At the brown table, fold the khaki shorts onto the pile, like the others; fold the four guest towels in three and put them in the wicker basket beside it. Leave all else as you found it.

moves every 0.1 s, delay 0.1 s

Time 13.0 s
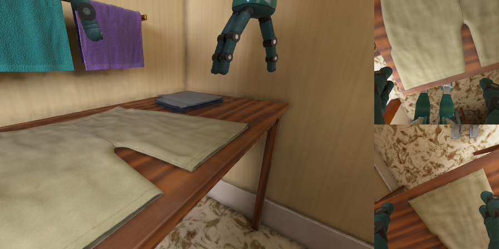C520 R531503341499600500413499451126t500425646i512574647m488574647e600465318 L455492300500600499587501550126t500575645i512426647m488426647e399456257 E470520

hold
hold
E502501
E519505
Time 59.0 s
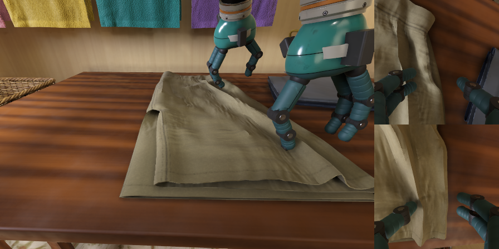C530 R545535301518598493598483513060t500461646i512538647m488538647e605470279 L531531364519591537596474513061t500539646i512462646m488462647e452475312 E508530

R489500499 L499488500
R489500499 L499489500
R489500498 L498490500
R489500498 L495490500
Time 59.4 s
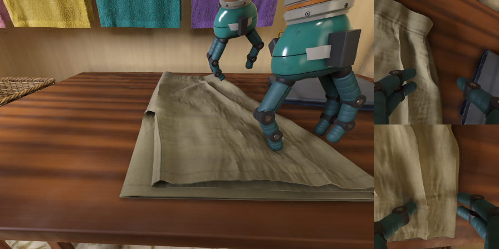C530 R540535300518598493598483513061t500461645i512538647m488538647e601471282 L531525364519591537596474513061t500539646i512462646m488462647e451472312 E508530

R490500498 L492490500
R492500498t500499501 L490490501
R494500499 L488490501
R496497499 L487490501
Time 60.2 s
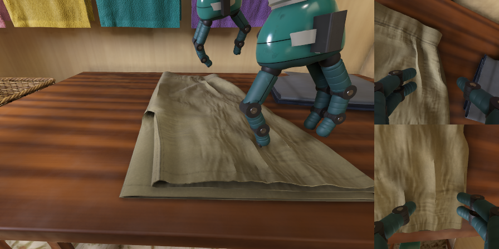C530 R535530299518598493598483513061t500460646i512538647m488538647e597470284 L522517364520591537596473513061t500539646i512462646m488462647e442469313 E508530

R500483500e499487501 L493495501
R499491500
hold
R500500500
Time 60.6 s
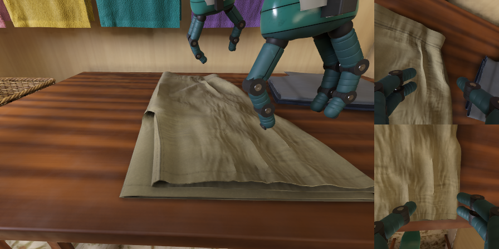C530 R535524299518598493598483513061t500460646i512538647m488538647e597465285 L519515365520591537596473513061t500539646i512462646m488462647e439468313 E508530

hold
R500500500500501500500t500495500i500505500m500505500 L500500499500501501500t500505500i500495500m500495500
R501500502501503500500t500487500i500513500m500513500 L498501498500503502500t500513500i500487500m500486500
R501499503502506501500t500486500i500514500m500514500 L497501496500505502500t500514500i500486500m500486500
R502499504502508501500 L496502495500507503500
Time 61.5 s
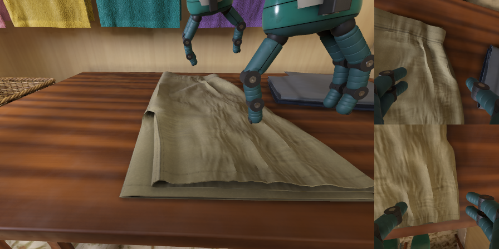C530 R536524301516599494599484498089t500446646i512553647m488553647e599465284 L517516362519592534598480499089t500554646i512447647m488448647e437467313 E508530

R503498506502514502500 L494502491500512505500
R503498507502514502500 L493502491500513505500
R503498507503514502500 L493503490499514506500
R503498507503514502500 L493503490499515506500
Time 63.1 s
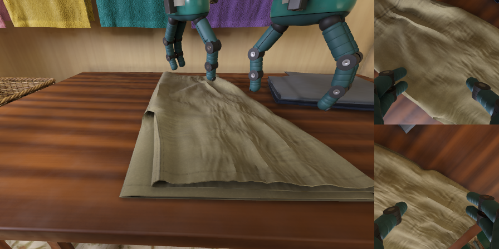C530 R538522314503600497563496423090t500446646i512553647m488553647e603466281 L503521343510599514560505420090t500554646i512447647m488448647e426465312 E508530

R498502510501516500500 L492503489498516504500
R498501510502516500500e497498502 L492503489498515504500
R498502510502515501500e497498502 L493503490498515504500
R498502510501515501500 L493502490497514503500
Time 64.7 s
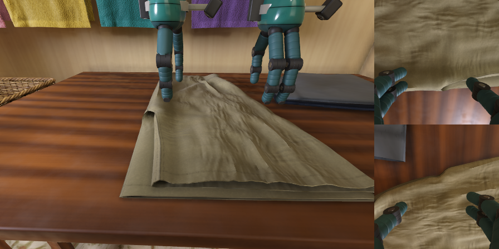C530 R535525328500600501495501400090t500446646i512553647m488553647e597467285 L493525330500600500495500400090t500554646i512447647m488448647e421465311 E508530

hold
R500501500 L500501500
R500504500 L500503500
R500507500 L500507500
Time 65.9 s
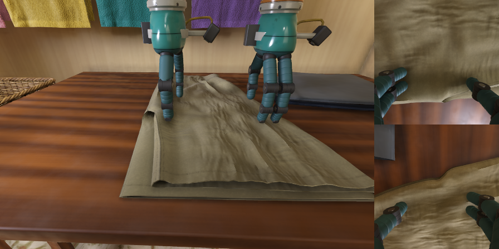C530 R535534328499600500495500400090t500446646i512553647m488553647e597473284 L493534330500600500495500400090t500554646i512447647m488448647e421470311 E508530

hold
L500501500
hold
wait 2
R500502500 L500502500
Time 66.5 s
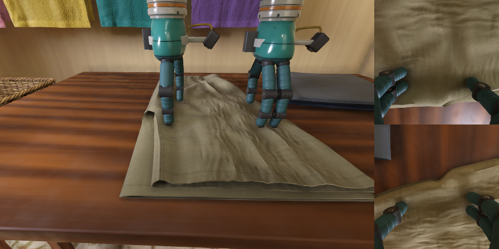C530 R535536328499600500495500400090t500446646i512553647m488553647e596473284 L493536330500600500495500400090t500554646i512447647m488448647e421471310 E508530

R500504500 L500504500
R500505500 L500505500
R500504500 L500504500
R500504500 L500504500
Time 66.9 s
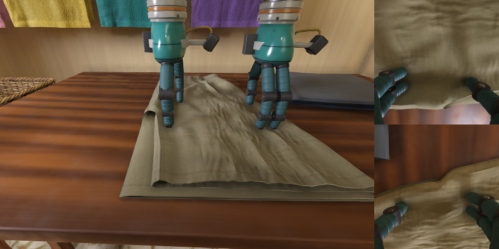C530 R535537328499600500495500400090t500446646i512553647m488553647e596474284 L493537330500600500495500400090t500554646i512447647m488448647e421471310 E508530

R500505500 L500505500
Rt500500499 L500505500m500499500
R500504499
hold
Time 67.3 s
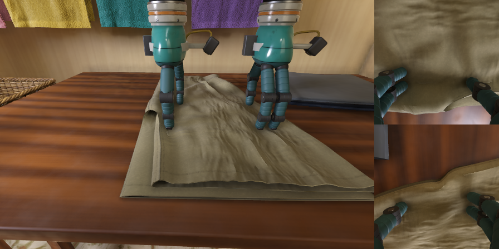C530 R535537328499600500495500400090t500446646i512553647m488553647e596474284 L493538330500600501495501400090t500554646i512447646m488448647e421472311 E508530

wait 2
Rt500506500i500495500m500495500 Lt500495500i500505500m500505500
hold
Rt500505501i500495500m500495500 Lt500495500i500506500m500505500
Ri500494500m500494500 Li500506500m500506500
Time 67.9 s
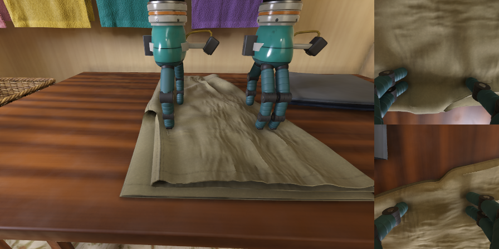C530 R535537328499600499495499400086t500448645i512551646m488551646e596474284 L493538330500600501495501400087t500552645i512449646m488449646e421472311 E508530

R501504501 Lt500496500i500506500
Rt500503500i500494500m500494500 Li500506500m500506500
Rt500498500i500494501m500494501 L500505500t500501500i500506500m500506500
Rt500498500i500494501m500494501 Li500506501m500506501
Ri500494501m500494501 L499504499i500506501m500506501
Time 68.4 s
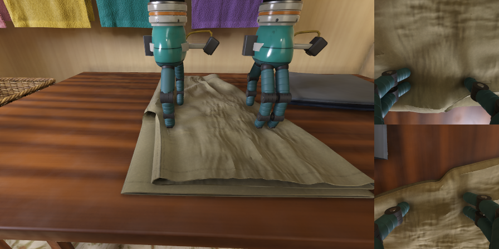C530 R535537328499600500495500400081t500449645i512547646m488548646e596474284 L493538330500600501495501400081t500551645i512453646m488453646e421472311 E508530

Li500506501m500506501
Ri500495500m500495500
Ri500495500m500495500 L500505498i500505500m500505500
Li500505500m500505500
Ri500495500m500495500
Ri500495500m500495500 Li500505500m500501500
Ri500495500m500495500
Ri500495500m500495500 Li500505500
Ri500495500m500495500
Ri500495500m500495500
Rt500510500i500495500m500495500 Li500501500
Rt500521499i500487499m500487499 Lt500490500i500506500m500506500
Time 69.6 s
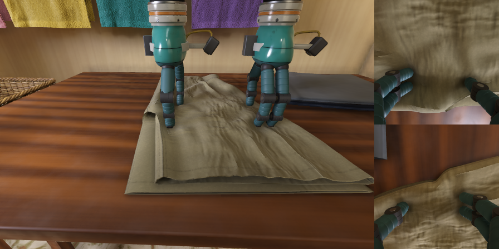C530 R535537327499600499495499400076t500448645i512541646m488542646e596474284 L493538330500600501495501400078t500551645i512457646m488456646e421472311 E508530

Rt500531496i500480498m500479498 Lt500479499i500514499m500514499
Rt500529494i500478496m500478496 Lt500469496i500522497m500522497
R500505500t500525493i500479496m500478496 L499505499t500471495i500523496m500523497
R500504500t500519494i500481496m500481496 Lt500476494i500522496m500522496
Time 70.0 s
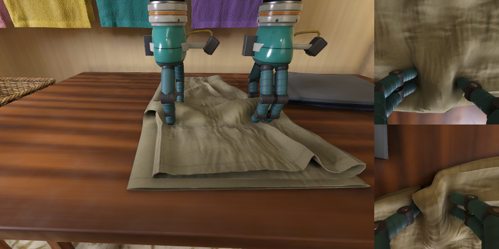C530 R535537328499600500495500400034t500474643i512525644m488526644e596474284 L493538330500600501495501400052t500535644i512466646m488465645e421472311 E508530

Rt500514496i500484497m500485497 Lt500482494i500519496m500520496
R501503500t500511498i500487498m500488498 Lt500486496i500516497m500517497
R501504500t500510498i500488498m500489498 L500503499499500500500t500488496i500514497m500514497
Rt500511496i500487496m500489497 L500504500t500489497i500512497m500512497
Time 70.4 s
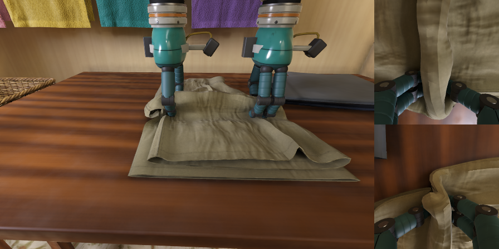C530 R535538328499600500495500400006t500488640i512511643m488510642e596475284 L493539330500600501495501400009t500512639i512487642m488486642e421472310 E508530

R501505500t500513495i500486496m500488496 L499505500t500489497i500513497m500512497
Rt500514494i500486495m500487495 Lt500488496i500513496m500512496
Lt500487495i500514495m500513496
Rt500515494i500486495m500487495 Lt500486494i500515494m500514495
R501505501
hold
R501505500t500516493i500485494m500486494 L499505499
R501504500i500484494
Lm500514494
Rm500485494
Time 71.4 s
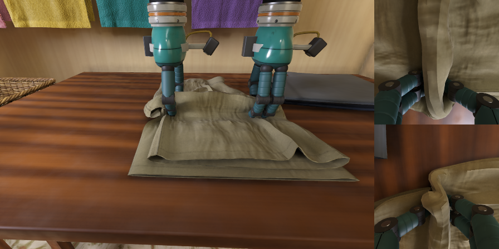C530 R535537328499600500495500400004t500488642i512510644m488509644e596475285 L493538330500600501495501400006t500511641i512489644m488489644e421472311 E508530

Rt500517492i500484493
L499504499
L499505499
Rm500485493 Lt500486494
Li500515494
hold
Lt500485494
Li500516494
Lm500515494
L499505500t500485493
Li500517493m500516494
Lt500484493
L499505499
Lm500516493
hold
Li500518492
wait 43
R501500501 L499501500
R501496501 L499497500
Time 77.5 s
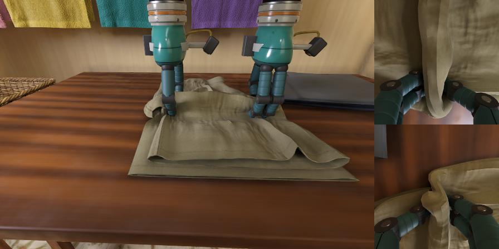C530 R535537328499600500495500400004t500488642i512509645m488509645e596474284 L493538330500600501495501400005t500511642i512489645m488489645e421472311 E508530

R501492501501500500500i500484493 L500492500501500500500t500483492m500516493
R501488500 L500487500m500516493
R500485500502500499500 L500484500501500500500
R500483501 L500483500501500500500
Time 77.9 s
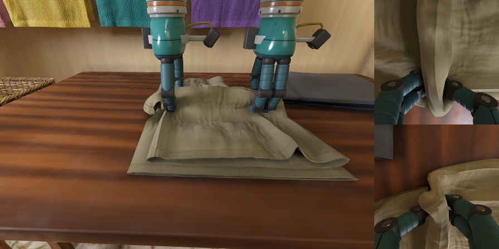C530 R535534328499600501496501400004t500488642i512508645m488509645e597473284 L493535330500600501495501400004t500511642i512490645m488490645e421470310 E508530

R501482501501500500500t500518491 L500482500501500500500i500518492
R501482500501500500500 L500481500502500500500
R500481500502500500500 L500480500t500482491m500516493
R499480501502500500500i500484493m500484493 L499480500501500501500
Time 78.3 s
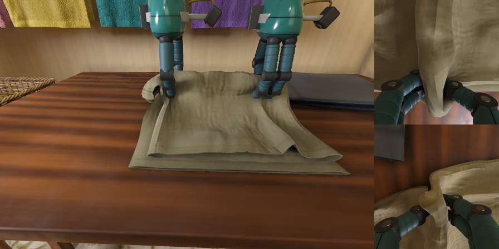C530 R535526328500600503496503400003t500488642i512508645m488508645e597469284 L493527330501600504495504400004t500511642i512490646m488491645e420466310 E508530

R500480501502500500500 L500479500502500501500
R501480500502500500500 L500479500502500500500
R501480500502500500500 L500480501502500500500m500517492
R500480501502500500500 L500480501502500500500
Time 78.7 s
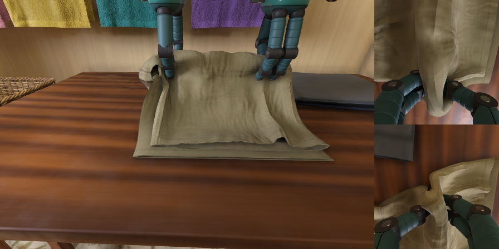C530 R535518328500600506496506400003t500488643i512508645m488508645e598464284 L493518330500600506495506400004t500511643i512490646m488491645e420461310 E508530

R500481501502500500500 L500481500502500500500
R500482501502500500500 L500481500502500500500
R500482501503500500500 L500483500502500500500
R500482501503500500500 L499482501503500500500
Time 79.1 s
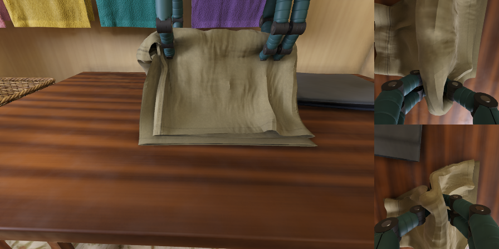C530 R535509329500600509496509401003t500488643i512508645m488508645e598460284 L493509330500600509495509401004t500511643i512490646m488491645e420457310 E508530

R500482500503500500500 L499482501504500500500
R500481500504500499500 L500481501504500500500
R500481501505500499500t500519491 L500481501504500500500
R500481501505500500500 L500481501504500500500
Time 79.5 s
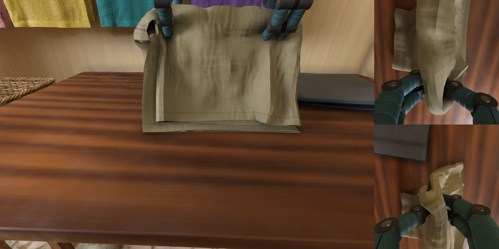C530 R535501329501599515496515401003t500488643i512508645m488508645e599456283 L493501331500599515496515401004t500511643i512490646m488491645e420453310 E508530

R500480501505500500500 L500480501505500500500
R500480501505500500500i500484492 L500480501506500500500
R500480502505500500500m500484492 L500480501506500500500
R500480502506500500500 L500480501505500500500i500519491
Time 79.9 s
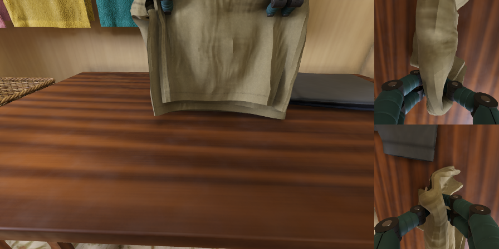C530 R535494329501598521496521402003t500488643i512508645m488508645e599452282 L493494331501598521496521402004t500511642i512490646m488491646e420448309 E508530

R500481501506500500500 L500481501505500500500
R500482501506500499500 L500482501506500500500e500487497
R500482501505501499500 L500482501506500500500
R500483501505500500500 L500483501505500500500
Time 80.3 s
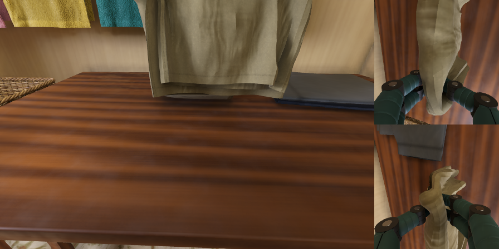C530 R535484330502595531496531405003t500488643i512508645m488508645e600448281 L493485332501595530496530405003t500511642i512490646m488491646e420444308 E508530

R500485501505500500500 L500485501505500500500
R500486501505500500500 L501486501505500500500t500482491
R500487501504500500500 L500487501504501500500
R500489501504500500500 L500489501503501500500
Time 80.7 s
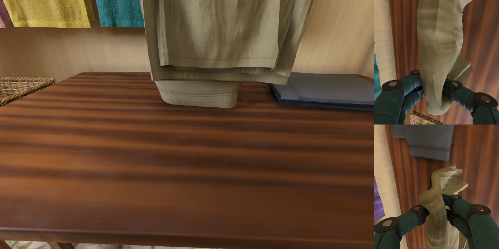C530 R535478331502593538496538407003t500488643i512508645m488508645e600445280 L493478333501593537496537407003t500511642i512490646m488491646e420440307 E508530

R500491500503500500500 L500491501503500500500
R500493500502500500500 L500492501
R500496500 L500495500501500500500
R500498500
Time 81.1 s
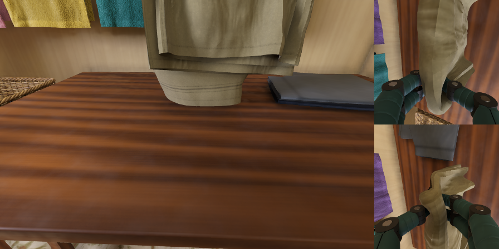C530 R535474331502591542496542409003t500488643i512508645m488508645e600443280 L493474333501591541495541409003t500510642i512490646m488491646e420438306 E508530

hold
hold
R500500500
hold
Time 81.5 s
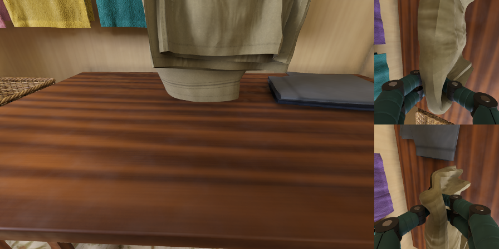C530 R535473331502591542496542409003t500488643i512508645m488508645e600443280 L493473333501591541495541409003t500510642i512490646m488491646e420438306 E508530

hold
hold
hold
hold
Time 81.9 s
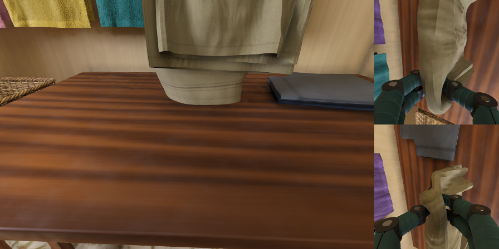C530 R535473332502591542496542409003t500488643i512508645m488508645e600443280 L493473333501591541495541409003t500510642i512490646m488491646e420438306 E508530

hold
hold
hold
hold
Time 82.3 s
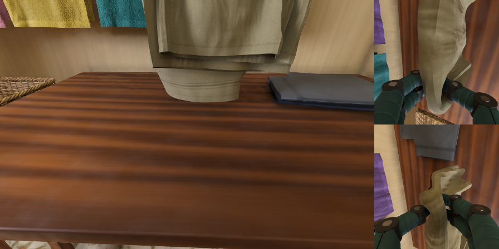C530 R535473332502591542496542409003t500488643i512508645m488508645e600443280 L493473333501591541495541409003t500510642i512490646m488491646e420438306 E508530

hold
hold
hold
hold
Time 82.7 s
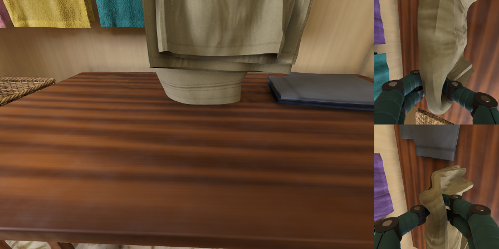C530 R535473332502591542496542409003t500488643i512508645m488508645e600443280 L493473333501591541495541409003t500510642i512490646m488491646e420438306 E508530

hold
hold
hold
hold
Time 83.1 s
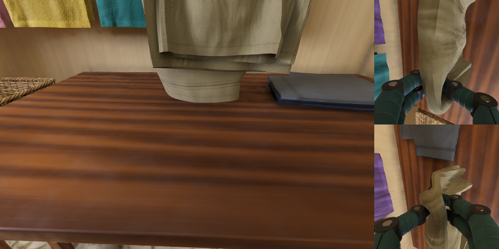C530 R535473332502591542496542409003t500488643i512508645m488508645e600443280 L493473333501591541495541409003t500510642i512490646m488491646e420438306 E508530

hold
hold
R500497501501499499500 L500497499501498499500
R500495503501497499500 L500495498501497498500
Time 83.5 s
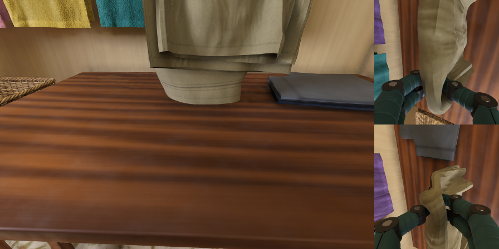C530 R535473332502591542496542409003t500488643i512508645m488508645e600443280 L493473333501591541495541409003t500510642i512490646m488491646e420438306 E508530

R500492505501495499500 L499492497501496498500
R500491506501494499500 L499491497502495498500
R500490506501494499500 L500490497502493497500e501491497
R500489506501494499500e499493498 L500489497501493496500e500487495
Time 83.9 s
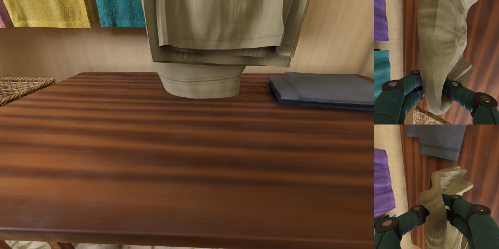C530 R535471333501590543501543410003t500488643i512508645m488508645e600442280 L493471333502590543501543410003t500510642i512490646m488491646e420436306 E508530

R500489507502494499500 L500488496501493496500e498486494
R499489507502493499500 L500489496502494497500e499488495
R499490506501494499500 L500491497502494497500e500493497
R500491506501495499500 L501490497502494497500e499495498
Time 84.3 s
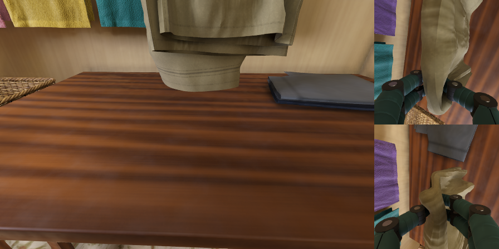C530 R535466337498589545512545411003t500488643i512508645m488508645e599440279 L493466331502589545513545411003t500510642i512490646m488491646e420431304 E508530

R500493505501496499500 L500492498501495497500e501495498
R499494503501496499500 L500494498501497498500
R499497501m500484493 L500497499
hold
